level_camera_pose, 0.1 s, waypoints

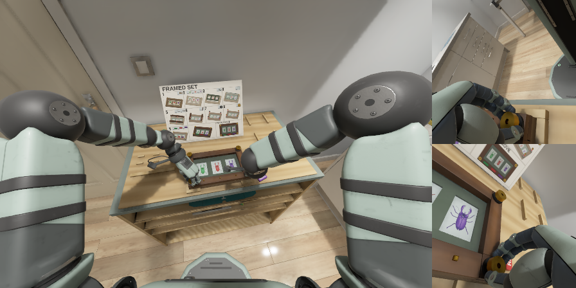R 136 535 332, 0 100 -1, 33 1 95, 17, tips 13 25 104, 20 54 105, 6 55 105, -9 35 47. L -103 537 289, 0 100 -2, -85 1 53, 16, tips 14 -26 104, 20 -54 105, 4 -55 105, -8 -35 47. Base. Head 0 47. Camera 1450, 0 73 68, 100 0 0
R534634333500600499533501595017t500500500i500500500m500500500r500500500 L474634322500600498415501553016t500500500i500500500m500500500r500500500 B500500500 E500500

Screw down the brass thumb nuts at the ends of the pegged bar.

R534634333500600499584500554002t502518494i498490497m499490496r500499500 L474634323500600499468501595001t498484494i499509496m500511496r500501500 E500501
